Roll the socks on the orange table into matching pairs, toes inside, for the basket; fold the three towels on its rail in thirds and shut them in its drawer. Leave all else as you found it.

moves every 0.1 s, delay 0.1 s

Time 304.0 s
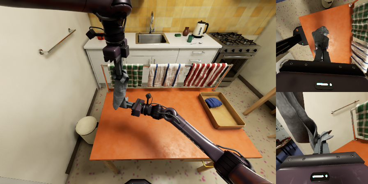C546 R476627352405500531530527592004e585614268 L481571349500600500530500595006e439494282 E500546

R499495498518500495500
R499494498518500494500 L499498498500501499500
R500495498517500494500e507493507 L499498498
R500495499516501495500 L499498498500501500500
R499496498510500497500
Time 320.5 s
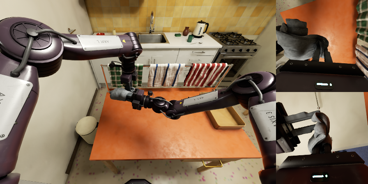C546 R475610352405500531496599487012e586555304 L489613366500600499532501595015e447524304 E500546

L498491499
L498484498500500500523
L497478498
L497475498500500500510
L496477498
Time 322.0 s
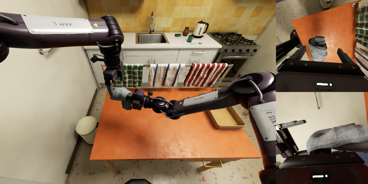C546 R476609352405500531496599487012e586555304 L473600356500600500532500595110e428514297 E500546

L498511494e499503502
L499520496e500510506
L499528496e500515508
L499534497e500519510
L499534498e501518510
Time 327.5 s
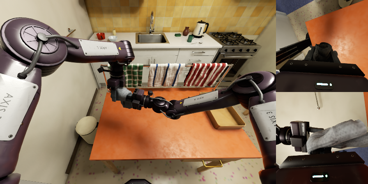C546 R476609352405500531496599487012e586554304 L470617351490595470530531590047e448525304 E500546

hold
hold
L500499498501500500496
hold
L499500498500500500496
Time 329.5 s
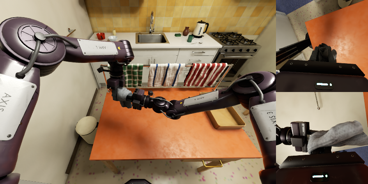C546 R476609352405500531496599487012e586554304 L470617352490595471530530590026e447524304 E500546

L501500497499500500496
hold
hold
hold
L500500497500500500496
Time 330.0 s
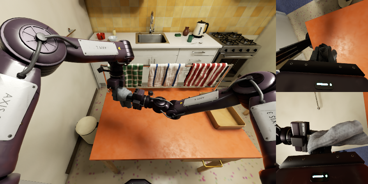C546 R476609352405500531496599487012e586554304 L470617352490595471530531590024e447525304 E500546

hold
hold
hold
R498499498501500500497 L501499497500500500496
hold
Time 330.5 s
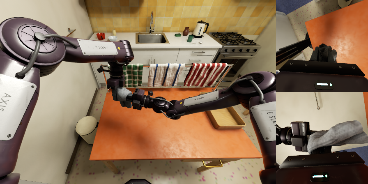C546 R476609352405500531496599487012e586554304 L470617352491595471530530590022e447524304 E500546

L501500497499499500506
hold
L501500497500500500506
hold
L500499496499500500506
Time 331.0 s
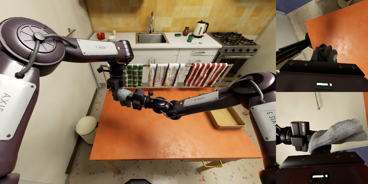C546 R476610352405500531496599487008e586555304 L470617352491595471530530591020e447525304 E500546

hold
L501500497499500500506
L501500497
hold
hold
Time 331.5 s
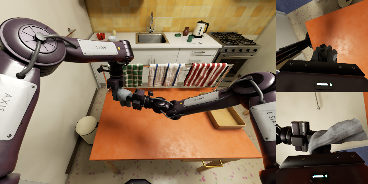C546 R476610352405500531496599487008e586555304 L470617352491595471530531590019e447525304 E500546

L501499497500500500500
R498499499500500500500
R498499499497500501500
R499499498493499502500
R501499498492499502500e507505497
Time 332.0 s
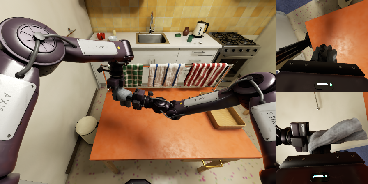C546 R476609352405500531494598483008e586555304 L470617352491595471530530591019e447524304 E500546

R501499498492500502500 L500500497500500500506
R502499497492500503500 L500500497
R503499497492500503500
R503499498493500502500 L499500498500500500506
R503499497495500501500 L499500498500500500506
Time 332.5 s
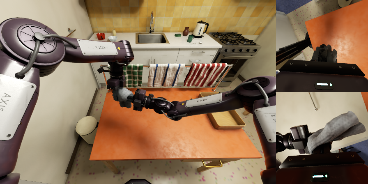C546 R477610351405500531490594468008e590557302 L471617351491595471530530590017e447525304 E500546

R504500497496500501500
R505500497496500502500 L498499498500500501506
R505500497496500502500e507507496
R506500497496500501505e508507495 L497500499500499500506
R507500496496500501500e506505496
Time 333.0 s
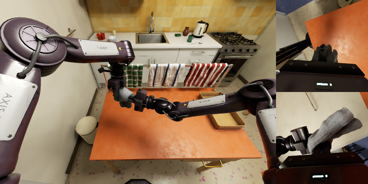C546 R479610350405500531487591460008e592558301 L471617351490595471530531590015e448525304 E500546

R507500497496500501500 L497500498500500500506
R505501497496500501500
R505500497496500501500 L499499498
R506500496496500502497
R506500497496500502500
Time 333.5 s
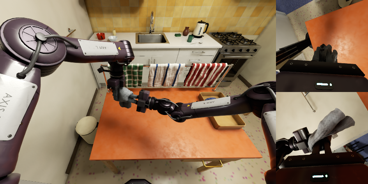C546 R482610349405500531485587452013e596558299 L471617352491595471530531590014e447525304 E500546

R503501497
hold
hold
R499499499
hold
hold
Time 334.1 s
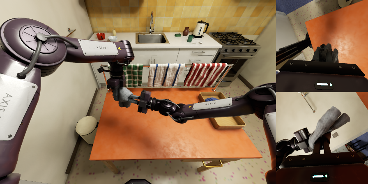C546 R484611349405500531483585450010e597559298 L470617352490595471530531590014e447525304 E500546

hold
hold
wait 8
R502499498499500500500
R504499497497500501500e505505496
R506499497496500501500e508506494
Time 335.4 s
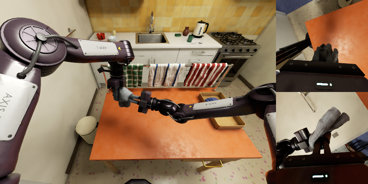C546 R485610349405500531483584449010e598559297 L471617352490595471530531590014e447525304 E500546

R506500496497500501500e508506494
R506499496497500501500
R506499496497500501500
R507499497497500501500
R506499496497500501500
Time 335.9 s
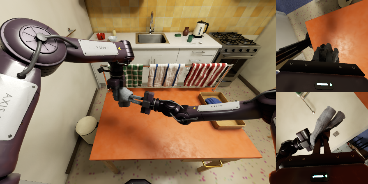C546 R488611348405500531481580443010e602561294 L470617352490595471530531590014e447525304 E500546

R507499496496500501500
R507499496495500501500
R507499496495500502500
R508499496495500502500e508504493
R509499496495500502500e510505491
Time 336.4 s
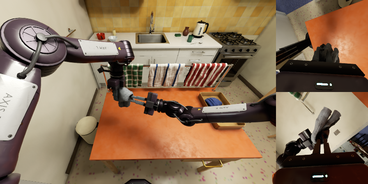C546 R493611346405500532479574437010e605560291 L470617352490595471530531590014e447525305 E500546

R509500495495500502500e508505492
R509499495493500502500e507502493
R510500495491500503500
R511500495490500503500
R511499494489499503500
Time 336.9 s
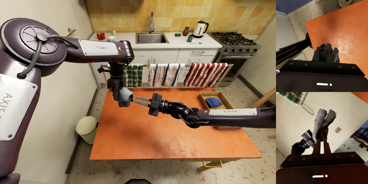C546 R498611344405500532476564427010e611562286 L470617352490595471530531590014e447525305 E500546

R512498495489500504500e509504489
R511499495490500503500e509508487
R507500496494500502500
hold
hold
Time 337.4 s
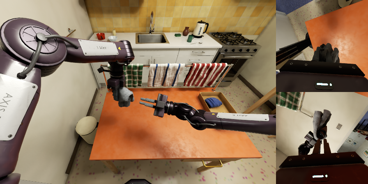C546 R504610342405500531473550418010e616563280 L470617352490595471530531590014e447525305 E500546

R498499499
hold
hold
hold
hold
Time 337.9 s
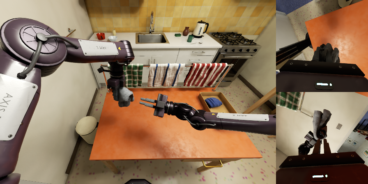C546 R504610342405500531473550418010e616563280 L470617352490595471530531590014e447525305 E500546

hold
hold
hold
hold
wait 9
R510500496495504499504 L499500498501499500500
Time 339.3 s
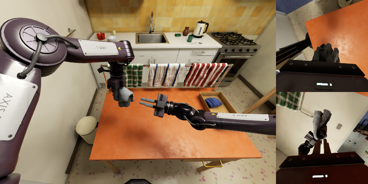C546 R504610342405500531473550418010e616563280 L470617352490595471530531590014e447525305 E500546

R521500494490509498507 L499500498502498500500
R525499493488511498500 L500500497503497500500
R524499492487510498503 L501500497503497500500
R524500493487510498500 L502500498503497499500
R524501495488511498500 L502501499503497499500
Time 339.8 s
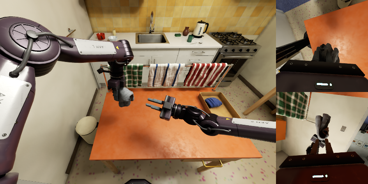C546 R514610340411509544462536415020e623559269 L471617352491596474526527592014e444524305 E500546

R523500496488511498500 L502501499503497500500
R523500496488510499505 L503501498502498500500
R524499496488510499500 L503501498502498499500
R524500496488510498503 L504501498503497499500
R523500497488511498500 L504501498503497500506
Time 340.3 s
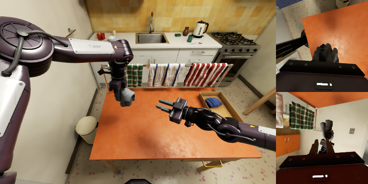C546 R528611338422524557445517418025e630556252 L473618352493597478522523595014e441524304 E500546

R522499498487511498500 L504501498503497500500
R522499498487510498500 L505501499503498500500
R523500499488510498505 L505502499503498500500
R523500500489511497500 L505502498503497499500
R522500500489512496500 L506501498503497499500
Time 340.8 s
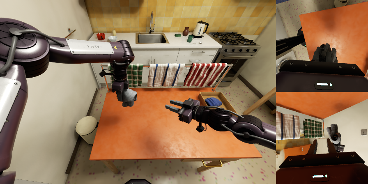C546 R542611338435541564430501429033e632555238 L476619352494598483518518597014e439525305 E500546

R521499500489512495500 L507502498503497499500
R522499500489512495505 L508502498503497499500
R522499501489512495500 L510502498503497499500
R522500501489512495500 L511502498503497499500
R522499502490512495500 L512503498503497499500
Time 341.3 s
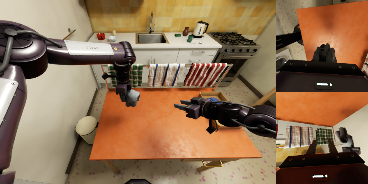C546 R554611338455559566415494447038e632554234 L481621352496599488512512598014e437526305 E500546

R522499502490512495505 L512503498503497499500
R521498502489512495500 L513503498503497499500
R520498502489512496500 L515503498503497499500
R520498503489513495500 L515504498503497500500
R521498503489513495505 L516503497503497499500
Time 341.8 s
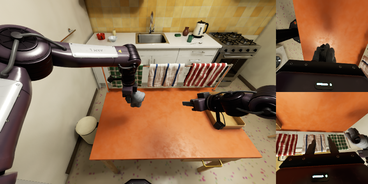C546 R567611340475575561405493470043e632553240 L489623351498600493507507600014e439528306 E500546

R521498503489512495500 L516503498503497499500
R520498503489512495500e494488527 L516504497503497499500
R519497504490512495500e493485528 L518504497503497499500
R518497504490511496500e492487527 L517503498503497499500
R510498502493507497500e495493518 L510502498
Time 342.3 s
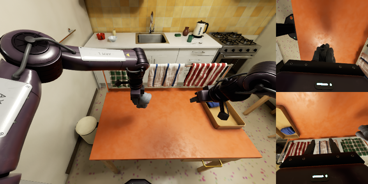C546 R579610343495588548400498494048e629547253 L499625350500600498502502600014e444530307 E500546

R502499499498503499503 L502500498
hold
R498498498
hold
hold
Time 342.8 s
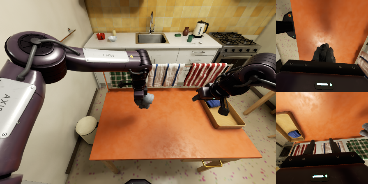C546 R582610343500590543400500501051e628546257 L502626350500600500500500600014e445531307 E500546

hold
hold
hold
hold
L498499498
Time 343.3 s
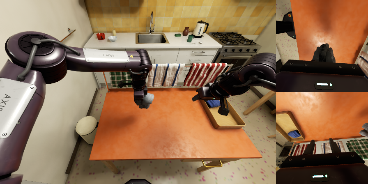C546 R582610343500590543400500501051e628546257 L502626350500600499500501600014e445531307 E500546

hold
hold
hold
hold
hold
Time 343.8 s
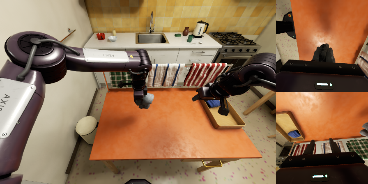C546 R582610343500590543400500501051e628546257 L502626350500600500500500600014e445531307 E500546

B500499500
B500496500
B500491500
B500485500
B500480500
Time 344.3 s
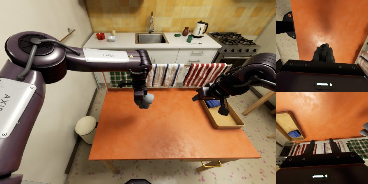C546 R582610343500590543400500501051e629546257 L502626350500600500500500600014e446531307 E500546

B500476500
B499472500
B499468500
B500464499
B500460499
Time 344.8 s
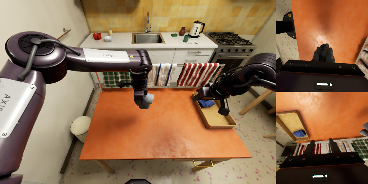C546 R582610343500590543400500501051e627546257 L502626350500600500500500600014e444531307 E500546

B499456500
B499453500
B500451500
B500449499
B499446499
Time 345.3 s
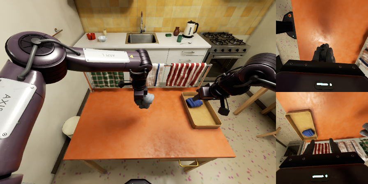C546 R582610343500590543400500501051e625546257 L502626350500600500500500600014e442531307 E500546

B499444500
B499443500
B500442499
B500442499
B499442500
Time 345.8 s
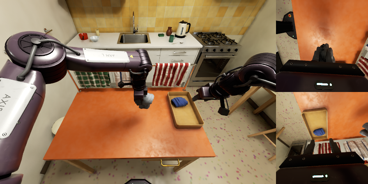C546 R582610343500590543400500501051e625546257 L502626350500600500500500600014e442531307 E500546

B499442500
B499443500
B500444499
B499446499
B499448500
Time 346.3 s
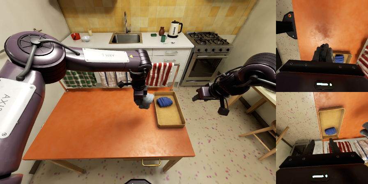C546 R582610343500590543400500501051e625546257 L501626350500600500500500600014e442531307 E500546

B499450500
B500452500
B500455499
B500459500
B500463500
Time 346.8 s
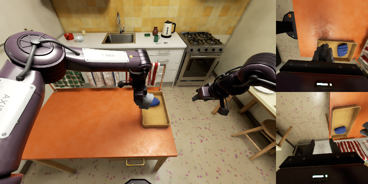C546 R581610343500590543400500501051e625546257 L501626350500600500500500600014e442531307 E500546

B499466500
B499471499
B500475500
B500480500
B500484500
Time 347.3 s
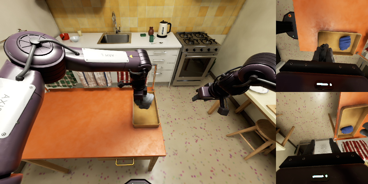C546 R581610343500590543400500501051e626546257 L501626350500600500500500600014e443531307 E500546

B500489500
B500494500
hold
hold
hold
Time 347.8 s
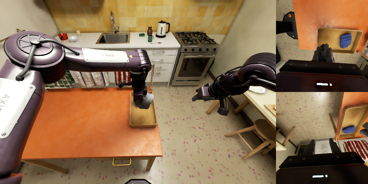C546 R581610343500590543400500501051e627546257 L501626350500600499500501600014e444531307 E500546

hold
hold
hold
hold
hold
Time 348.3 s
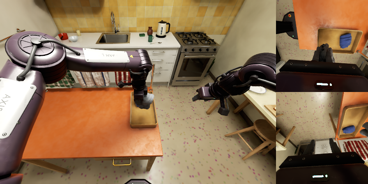C546 R582610343500590543400500501051e628546257 L502626350500600500500500600014e445531307 E500546

hold
hold
L497514497501500500500
L496529496502500500500
R499499499 L495534496503500500500
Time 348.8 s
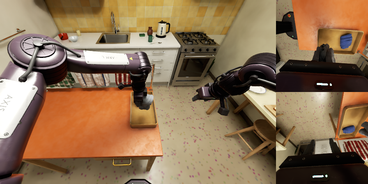C546 R582610343500590543400500501051e628546257 L501630350500600500501500600014e445532307 E500546

L495532497503500500500
L495530497503500500500
L496528497503500499500
L497527498503500499500
L497526499503500500500e506514502
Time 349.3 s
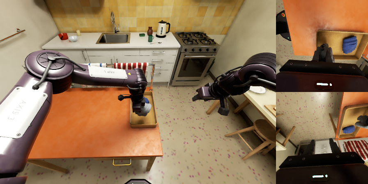C546 R582610343500590543400500501051e628546257 L499648349500600505501495600014e443542309 E500546

L498524499503500500500
L498522499503499500500
L498521500504499500500
L498519502505500500500
L499518502506500499500
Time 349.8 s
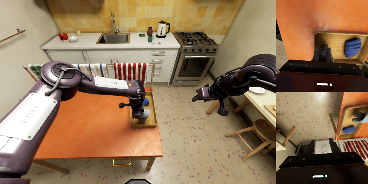C546 R582611343500590543400500501051e628546257 L498662349499599511500489599014e445550310 E500546

L499516503506500499500
L499515503506500500500
L499513505506500500500e502517500
L500513507506500500500e499522499
L499511510507500500500e497520498
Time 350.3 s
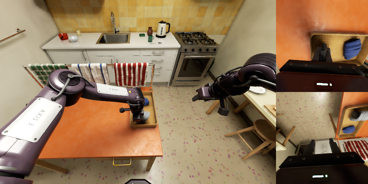C546 R582610343500590543400500501051e628545257 L499670352500598521501479598014e445556310 E500546

L499510513508500500500
L498510515508500500500
L499510516508500499500
L499508517508500499500
L500507517508500500500
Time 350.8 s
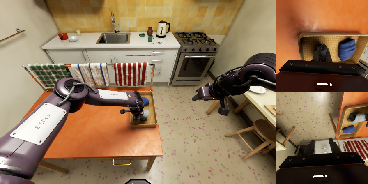C546 R582610343500590543400500501051e628546257 L499676361500594534500466594014e445564309 E500546

L500507516508500500500e502516496
L499506513508500500500
L498506512508500500500
L499505511507500499500
L499505510507500499500
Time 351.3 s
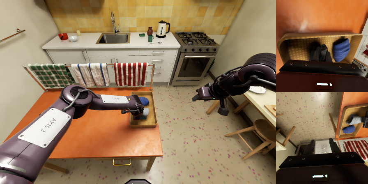C546 R582610343500590543400500501051e628546257 L499681369500588547501453588013e447571308 E500546

L499505510508500500500e502514496
L499504510507500500500e502515496
L498503510507500500500
L499502509507500500500
L500502508507500500500
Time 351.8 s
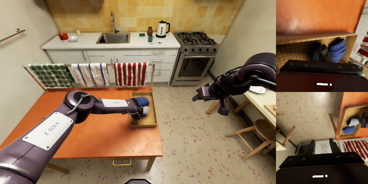C546 R582610343500590543400500501051e628546257 L499683375500582558501442582013e448576306 E500546

L500502507507500499500
L499500504505500499500e500508497
hold
hold
hold
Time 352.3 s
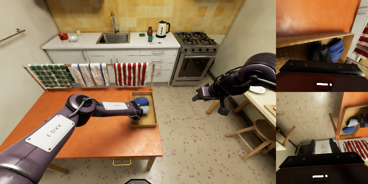C546 R582610343500590543400500501051e628546257 L499684378500577564500436577013e448579305 E500546

hold
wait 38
L499499499501500500505
hold
L499499498500500500510
L499498499500500500507
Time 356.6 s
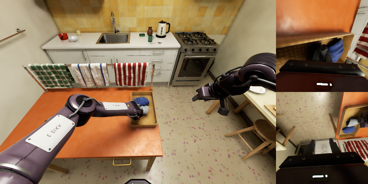C546 R582610343500590543400500501051e628546257 L499684378500577564501436577013e448579305 E500546

hold
hold
hold
L499499498
L499499498500500500497
